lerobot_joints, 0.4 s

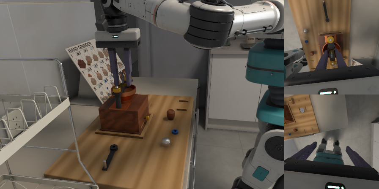R joints 128 13 -84 99 -51 97 -90, 305 7 347, 0 0 -100, 0 -100 0, 128. L joints 88 78 -74 91 93 -101 -53, 428 482 181, 3 -6 -100, 91 41 0, 30. Torso joints 393. Base. Camera -36 998 415, 56 -74 -38, -81 -58 -5
{"right_j1.pos": 128.0, "right_j2.pos": 12.7, "right_j3.pos": -84.4, "right_j4.pos": 98.6, "right_j5.pos": -50.9, "right_j6.pos": 96.8, "right_j7.pos": -89.8, "right_grip.pos": 100, "left_j1.pos": 87.5, "left_j2.pos": 78.3, "left_j3.pos": -74.0, "left_j4.pos": 90.8, "left_j5.pos": 92.7, "left_j6.pos": -101.4, "left_j7.pos": -52.9, "left_grip.pos": 24, "t1.pos": 392.6, "forward.pos": 0.0, "left.pos": 0.0, "turn_left.pos": 0.0}

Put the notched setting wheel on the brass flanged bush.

{"right_j1.pos": 128.0, "right_j2.pos": 12.7, "right_j3.pos": -84.4, "right_j4.pos": 98.6, "right_j5.pos": -50.9, "right_j6.pos": 96.8, "right_j7.pos": -89.8, "right_grip.pos": 100, "left_j1.pos": 91.6, "left_j2.pos": 75.6, "left_j3.pos": -71.1, "left_j4.pos": 88.4, "left_j5.pos": 92.6, "left_j6.pos": -108.8, "left_j7.pos": -52.8, "left_grip.pos": 44, "t1.pos": 392.6, "forward.pos": -0.1, "left.pos": 0.1, "turn_left.pos": 0.0}
